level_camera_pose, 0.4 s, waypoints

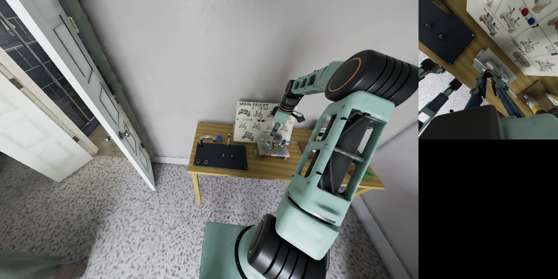R 361 575 550, -1 100 0, 58 1 81, 13. Base. Camera 740, 0 75 67, 100 0 0
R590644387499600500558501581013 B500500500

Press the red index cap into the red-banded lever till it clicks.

R590645387499600500558500581006
